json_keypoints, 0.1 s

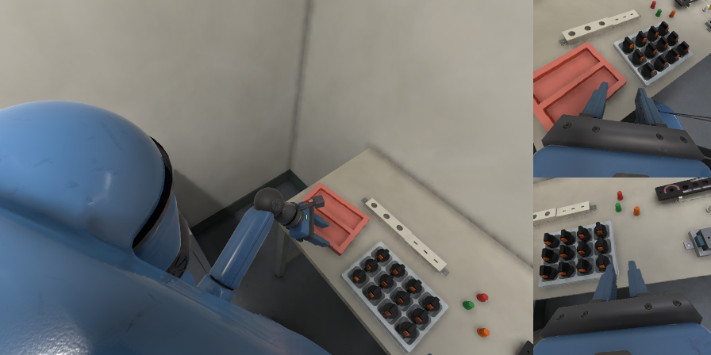R 314 -249 896, 67 -19 -72, -27 -96 0, 24. L 438 108 897, 39 -62 -68, -85 -53 0, 49. Base. Camera 88 46 1603, 47 37 -80, 62 -78 0
{"right": {"points": [233.8, -226.7, 982.1, 319.9, -228.4, 895.7, 308.2, -270.4, 895.9]}, "left": {"points": [391.3, 182.7, 978.6, 408.8, 89.6, 897.1, 467.5, 126.6, 897.1]}, "base": [0.0, 0.0, 0.000]}

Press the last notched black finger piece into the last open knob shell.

{"done": true}
